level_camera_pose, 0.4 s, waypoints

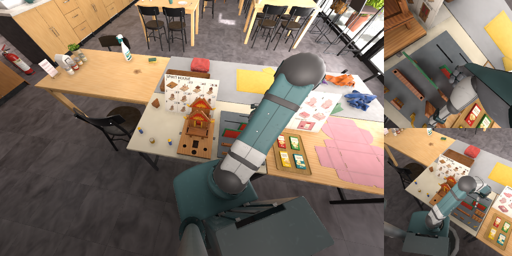R 390 697 452, -5 80 -59, 7 60 80, 68, tips 15 -12 123, 22 70 99, 5 72 105. Base. Head -17 58. Camera 864, 0 85 53, 100 0 0
R598674363495580441507560580068t500500500i500500500m500500500 B500500500 E500500

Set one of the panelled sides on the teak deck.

R615681352495580440507560580068
